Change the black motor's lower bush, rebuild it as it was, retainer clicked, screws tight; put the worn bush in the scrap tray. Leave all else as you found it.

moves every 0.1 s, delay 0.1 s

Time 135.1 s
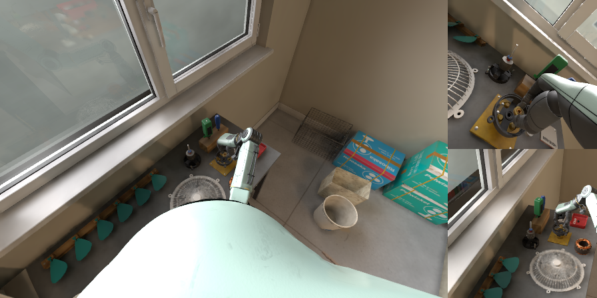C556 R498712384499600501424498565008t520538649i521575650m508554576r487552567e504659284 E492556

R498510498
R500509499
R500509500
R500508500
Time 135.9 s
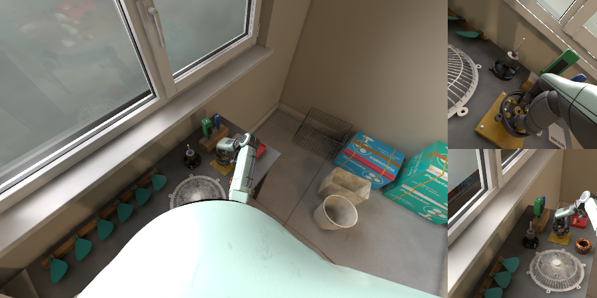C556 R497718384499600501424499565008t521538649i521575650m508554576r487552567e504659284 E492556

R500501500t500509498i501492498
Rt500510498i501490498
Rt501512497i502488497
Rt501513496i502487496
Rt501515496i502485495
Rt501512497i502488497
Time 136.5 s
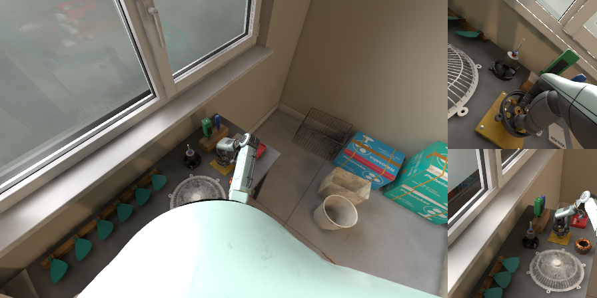C556 R497718384499600501424499565007t521538649i521575650m508554576r487552567e504659284 E492556

Rt500504499i500496499
Rt500499500i500501500
Ri500501500
Rt500499500i500501500
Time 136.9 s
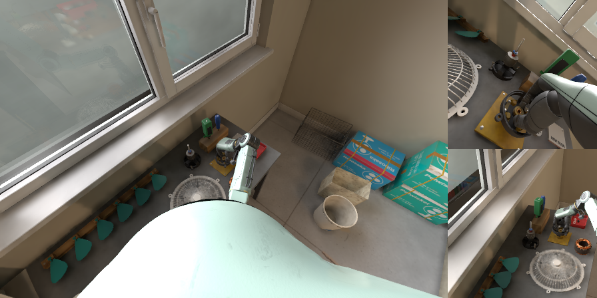C556 R497718384499600501424499565009t520537649i521577650m508554576r487552567e504659284 E492556

Rt500499500i500501500
Rt500496500i500503500
Rt500492500i499506500m500498503r500498504
Rt499492500m500499505r500497507
Rt499492500i499502500m500501508r500497509
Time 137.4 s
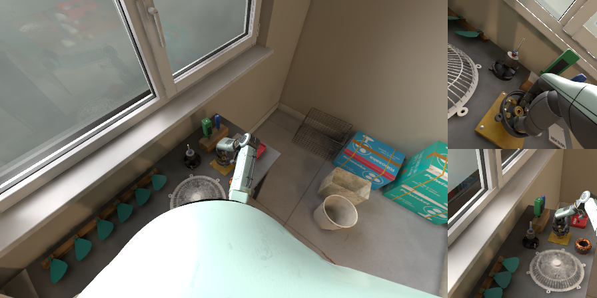C556 R497718384499600501424499565016t520532648i520582650m508553578r487550571e504659284 E492556

Rm500501506r500499507
Rm500500504r500500505
Rm500500503r500500503
hold
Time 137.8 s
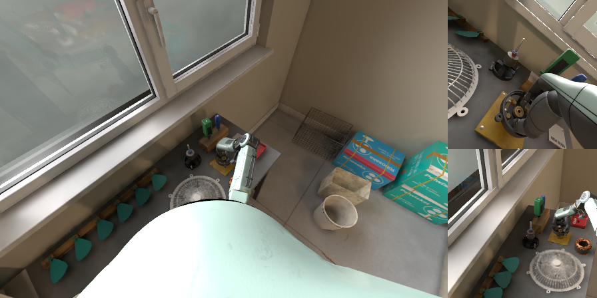C556 R497718384499600501424499565019t520529648i520582650m508553585r487548579e504659284 E492556

Rt499498501m500500503r500500501
R500500500t499495501i500503500
R500492500t499492501i499507500m500500502
R501484500t499492500i499508499m500500502
R501479500t499493500i499505500
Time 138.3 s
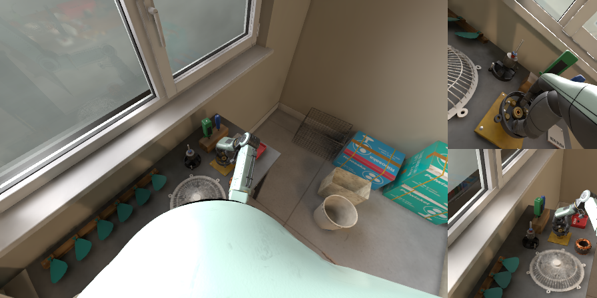C556 R497715384499600501424499565028t519523649i519587650m508553588r487549579e504659283 E492556

R502479502t500499500i500501500m500499501
R509481514500503500500t501503500i500498501
R518486528500506500500i500498500
R525496537500508500500t501503500
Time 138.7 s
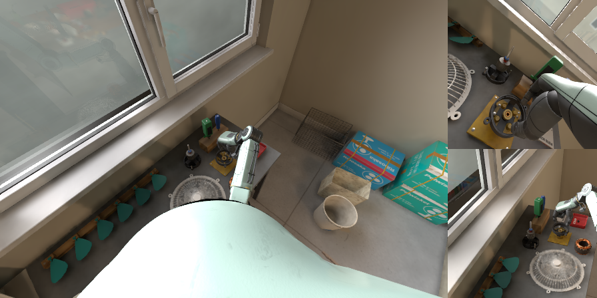C556 R502707390499600501427498569028t519523649i519588650m508552589r487549579e506656289 E492556

R527505539500508500500
R523516533500507500500
R518524527501506500500
R512526517501504500500
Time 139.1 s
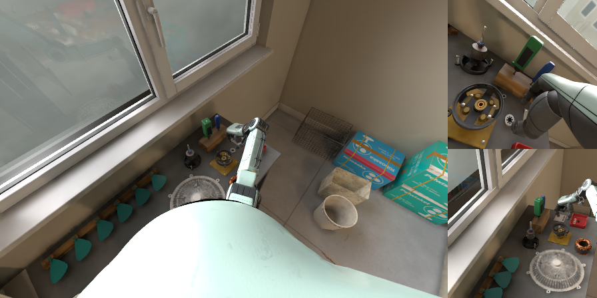C556 R511713404498600500435499576026t520525649i519587650m508552589r487549579e512647302 E492556

R506524508501503499500
R502517502
R500508500
hold
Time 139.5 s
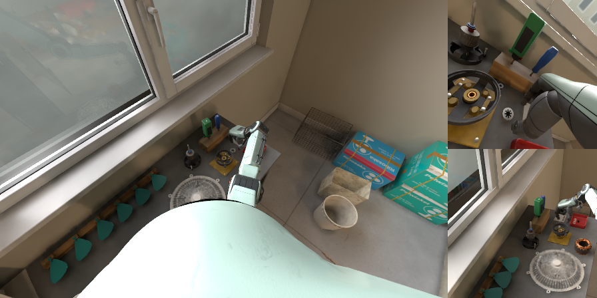C556 R513720407499600501437499578026t520525649i519587650m508552589r487549579e513645305 E492556

hold
hold
R495508497
R491515493
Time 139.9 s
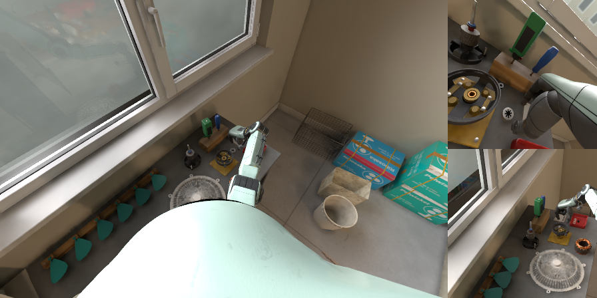C556 R512722406499600501437498578026t520525649i519587650m508552589r487549579e512646305 E492556

R491516493
R495513497
R498513499
R500512500
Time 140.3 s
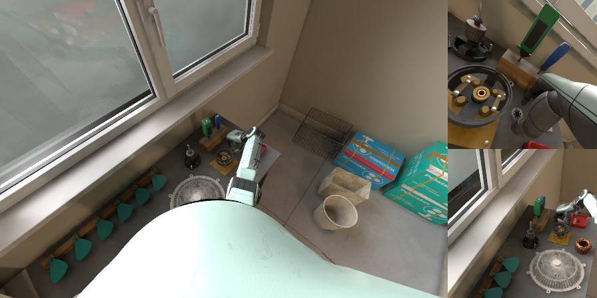C556 R510728404499600501437499578026t520525649i519587650m508552589r487549579e512646304 E492556

R500507500
hold
hold
hold
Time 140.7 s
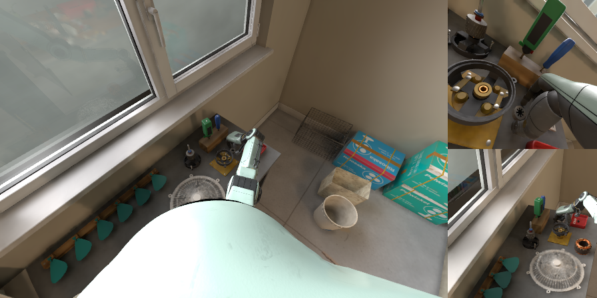C556 R510730404499600501437499578026t520525649i519587650m508552589r487549579e512646305 E492556

hold
Rt500502500i500498500
Rt500506500i501495500
Rt500509500i501491500
Rt500511499i501490500
Rt500503499i500497499
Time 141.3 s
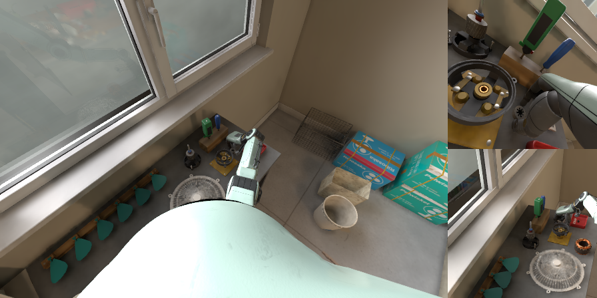C556 R510730404499600501437499578016t520531649i520581650m508552589r487549579e512646305 E492556

Rt500508498i501493498m500500498r500500498
Rt501513497i502488497m500500496r500500496
Rt501515496i502486496
Ri502486496m500500496r500500496
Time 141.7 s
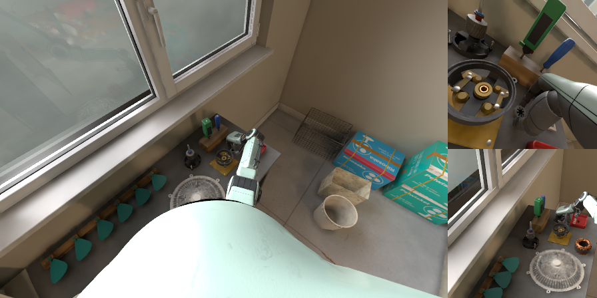C556 R510730404499600501437499578013t519533649i521579650m508553586r487549577e512646305 E492556

Rt502515496i502486496m500500496r500500497
Rm500500496r500500497
Rm500500496r500501497
hold
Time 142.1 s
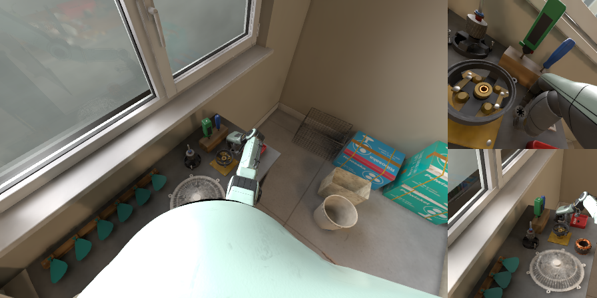C556 R510730404499600501437498578013t519533648i521579650m509553581r487549573e512646305 E492556

R500498500m500500496r500501497
R500488500
R500477500m500501497r500501497
R499465498500499500500
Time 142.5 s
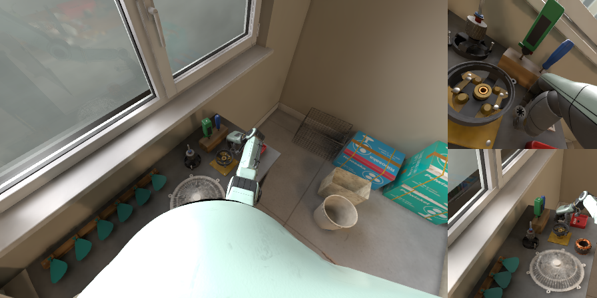C556 R510727404499600501437498578013t519533648i521579650m509553577r487550569e511647303 E492556

R497459495500498500500
R492460486500496500500
R486465476499494501500
R481477468499491501500
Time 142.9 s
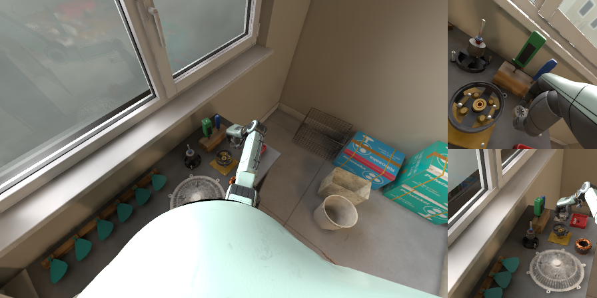C556 R507710400499600502434498575013t519533648i521579650m509554576r487551568e509653295 E492556

R478490463499490500500
R482505470499492500500
R489514483499495501500
R495512493
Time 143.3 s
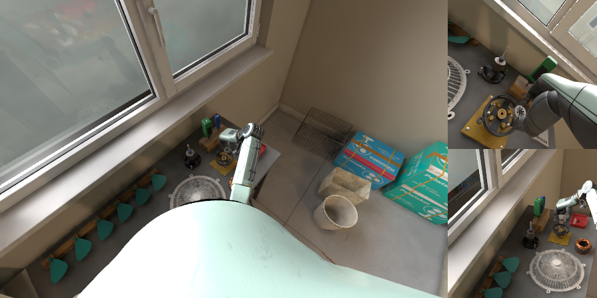C556 R500707387499600502425498566013t519533648i521579650m509554576r487551568e505658286 E492556

R499505498499499500500
hold
hold
hold
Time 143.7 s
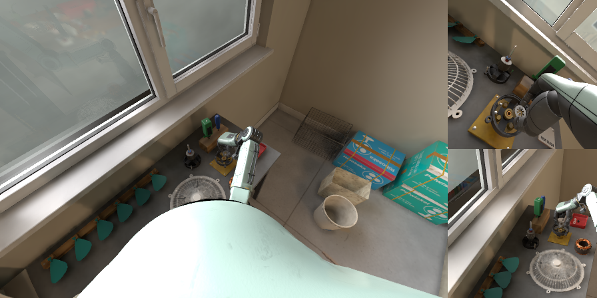C556 R499709386499600501424498565013t519533648i521579650m509554576r487551568e505658286 E492556

R496507495
R493513491
R494513493
R498510498
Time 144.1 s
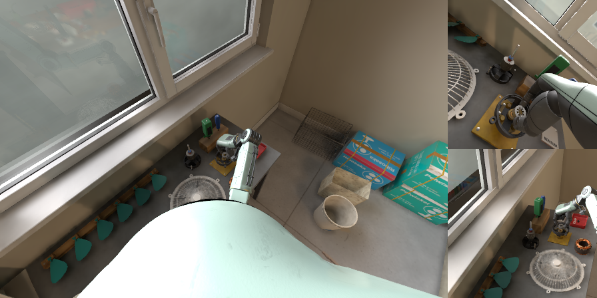C556 R497713383499600501424498565013t519533648i521579650m509554576r487551568e504659283 E492556

R500509500
R501508500
R500508500
R500507500
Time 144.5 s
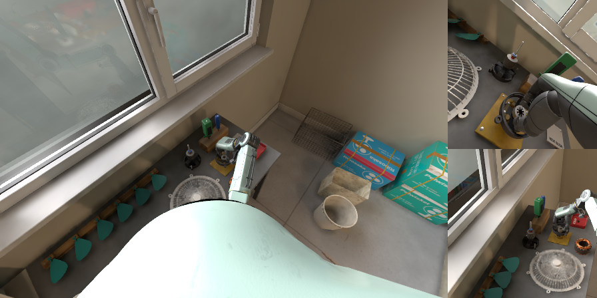C556 R497717383499600501424498565013t519533648i521579650m509554576r487551568e504659283 E492556

hold
R500501500
hold
hold
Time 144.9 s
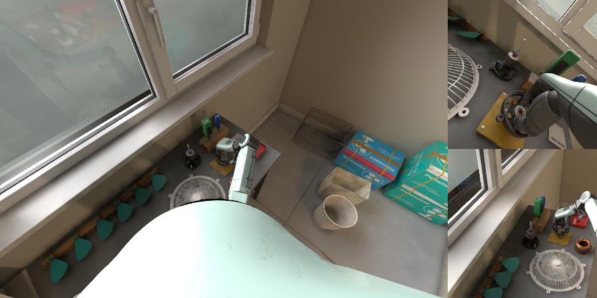C556 R497718383499600501424498565013t519533648i521579649m509554576r487551568e504659283 E492556

Rt502511498i501490498r500501500
Rt501504499i501496499
Rt500499500i500501500r500499500
Rr500499500
Rt500499500
Rt500499500i500501500
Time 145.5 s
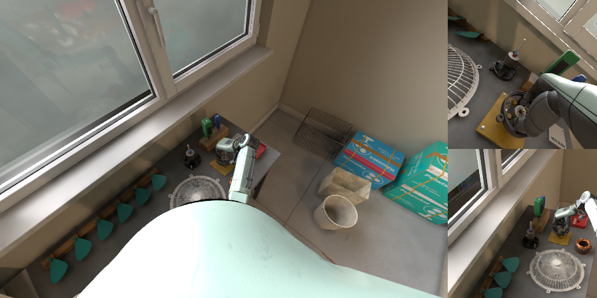C556 R497718383499600501424498565018t519531648i520582650m509554576r487550568e504659283 E492556

Rt500497500i500503500
hold
Rt500497500m500499502r500500502
Ri499501500m500499504r500499503
Rr500499503
hold
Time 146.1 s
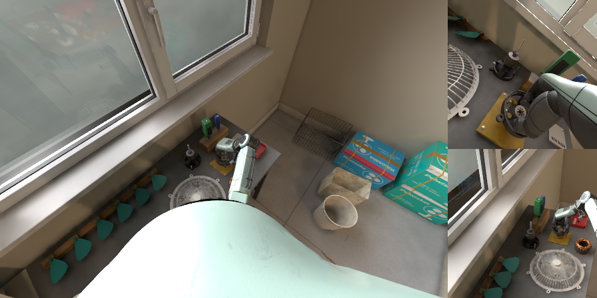C556 R497718383499600501424498565019t519529648i520583650m509553579r487550570e504659283 E492556

Rt500498500
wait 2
R500491500i500502500
R500483500t500497500
R500487500t500499500i500501500m500500503r500500503
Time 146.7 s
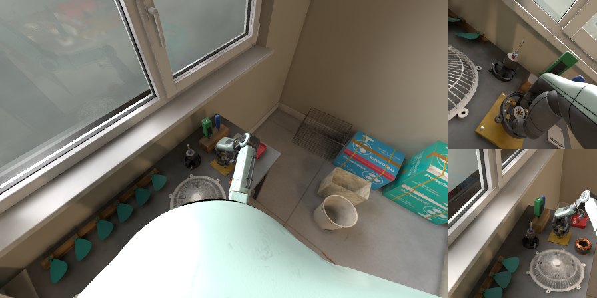C556 R497714383499600501424498565022t519527648i520584650m509553580r487549571e504659283 E492556

Rm500500506r500499505
Rm499500507r500499506
R500500500m499500506r500499505
Rt500501500m499500504r500500504
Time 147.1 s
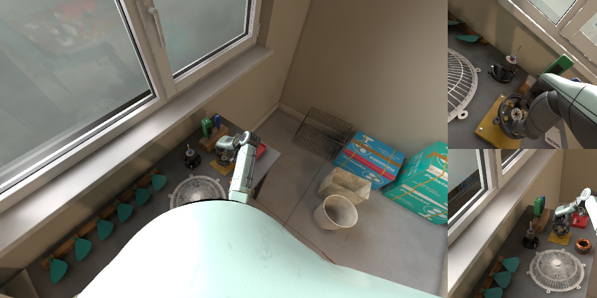C556 R497714383499600501424498565022t519527648i520584650m508552587r487548577e504659283 E492556

Rt500504500i500497500
hold
Ri500496500
Rt500503500i500496500
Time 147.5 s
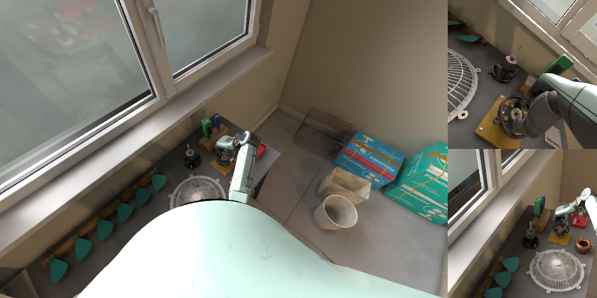C556 R497713383499600501424498565017t519531648i520582650m508552589r487548580e504659283 E492556

hold
Rt500503500i500496500
Rt500503500i500496500
Ri500496500
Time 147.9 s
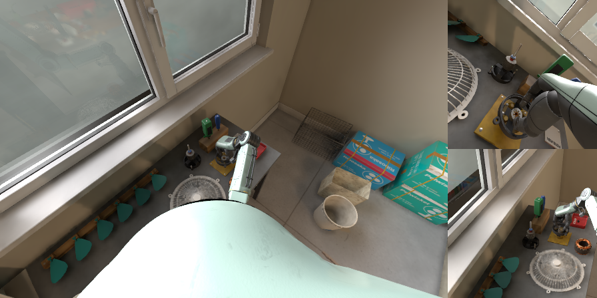C556 R497713383499600501424498565012t520534648i521578650m508552589r487548580e504659283 E492556

Rt500503500i501496500
Rt500503500i501496500
Rt500503500i501496500
Rt500503500i500496500
